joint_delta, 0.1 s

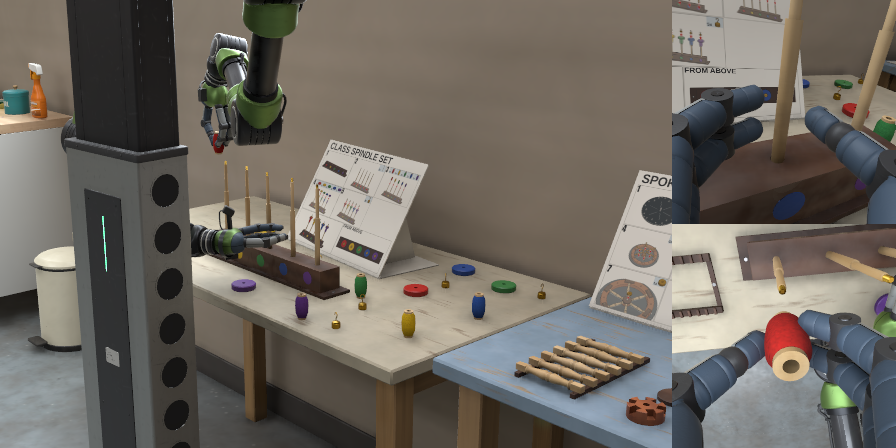R joints -59 28 89 15 -84 157, 358 296 307, -1 -6 -100, -8 -100 6, 17, tips 0 -18 145, 12 17 146, -12 16 146. L joints -4 -26 71 109 -76 -49, 322 40 115, 86 -51 6, -51 -86 2, 26, tips 0 22 146, 12 -21 147, -12 -21 146. Torso joints 741. Base. Camera -1176 -1563 740, 70 66 -26, 69 -73 0

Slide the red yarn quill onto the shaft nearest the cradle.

R501499495496507494485t500513495i500490497m500489496 L500500500500500500501t500500500i500500500m500501500 B500500500
